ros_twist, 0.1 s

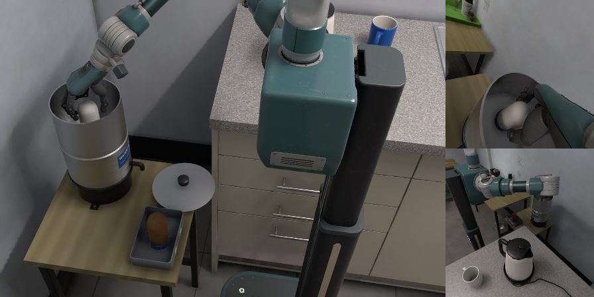R 562 -149 291, 0 0 -100, 87 49 0, 56, tips 15 11 124, 24 83 125, 6 82 125, -10 40 66, -22 39 58. Base. Camera 84 771 1189, 9 -68 -72, -99 -15 2

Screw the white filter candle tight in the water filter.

twist: {linear: {x: 0.008, y: -0.003, z: 0.002}, angular: {x: -0.01, y: 0.02, z: 1.01}}
gripper: {position: 0.056}
thumb: {thumb_x: 0.000, thumb_y: 0.000, thumb_z: 0.000}
index: {index_x: 0.000, index_y: 0.000, index_z: 0.000}
middle: {middle_x: 0.000, middle_y: 0.000, middle_z: 0.000}
ring: {ring_x: 0.000, ring_y: 0.000, ring_z: 0.000}
little: {little_x: 0.000, little_y: 0.000, little_z: 0.000}
cmd_vel: {linear: {x: 0.000, y: 0.000}, angular: {z: 0.00}}
